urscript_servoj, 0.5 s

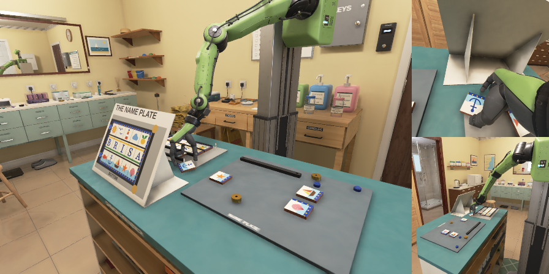R joints -55 56 64 -18 156, 46 -683 33, 30 0 -95, -25 -96 -8, 42, tips 15 8 124, 15 85 125, 7 44 74, -10 41 66. Torso joints 933. Base. Camera 716 -1001 367, -81 50 -32, 53 84 -3
servoj([-0.9617, 0.9797, 1.1086, -0.3105, 2.7167])
rq_move(144)
set_thumb([0.015, 0.008, 0.124])
set_index([0.015, 0.085, 0.125])
set_middle([0.007, 0.044, 0.074])
set_ring([-0.010, 0.041, 0.066])
set_torso([0.933])
set_base([0.000, 0.000, 0.0000])

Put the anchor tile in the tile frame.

servoj([-0.8395, 0.9081, 0.9757, -0.2273, 2.6030])
set_base([0.000, 0.000, -0.0002])
